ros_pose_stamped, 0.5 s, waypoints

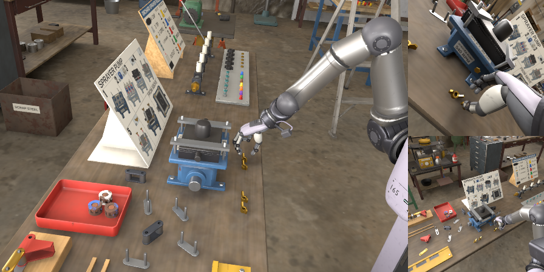R 415 -322 55, 0 0 -100, 95 -33 0, 27, tips 13 20 104, 20 59 105, 5 59 105, -8 34 56. Base. Camera 806 553 677, -23 -82 -52, -97 22 8
pose: {position: {x: 0.4149, y: -0.3223, z: 0.0552}, orientation: {x: 0.814, y: 0.581, z: 0.000, w: 0.002}}
gripper: {position: 0.0267}
thumb: {thumb_x: 0.0125, thumb_y: 0.0196, thumb_z: 0.1043}
index: {index_x: 0.0203, index_y: 0.0589, index_z: 0.1053}
middle: {middle_x: 0.0049, middle_y: 0.0588, middle_z: 0.1047}
ring: {ring_x: -0.0081, ring_y: 0.0337, ring_z: 0.0555}
base: {forward: 0.0000, left: 0.0000, turn_left: 0.000}

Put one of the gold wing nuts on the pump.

pose: {position: {x: 0.4208, y: -0.3061, z: 0.0472}, orientation: {x: 0.813, y: 0.582, z: 0.001, w: 0.001}}
gripper: {position: 0.0265}
thumb: {thumb_x: 0.0127, thumb_y: 0.0199, thumb_z: 0.1043}
index: {index_x: 0.0203, index_y: 0.0590, index_z: 0.1053}
ring: {ring_x: -0.0082, ring_y: 0.0337, ring_z: 0.0553}
base: {forward: -0.0002, left: 0.0000, turn_left: 0.000}
